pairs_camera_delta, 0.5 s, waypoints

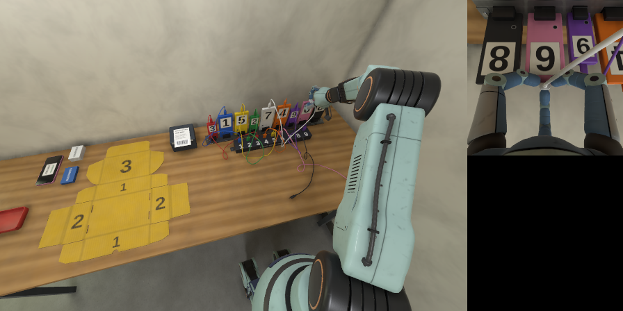R 386 -269 896, -17 -12 98, -93 -32 -20, 20, tips 0 -17 132, 15 9 131, -17 9 131. Base. Camera 1509, 0 -58 -82

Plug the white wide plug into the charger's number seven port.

position x=+1 y=-2 z=+0 rotation rx=+2.7 ry=-0.6 rz=+0.4 grip=-20 thumb thumb_x=+0 thumb_y=+4 thumb_z=-2 index index_x=-5 index_y=-3 index_z=-2 middle middle_x=+5 middle_y=-2 middle_z=-2 | base forward=+0 left=+0 turn_left=+0.0
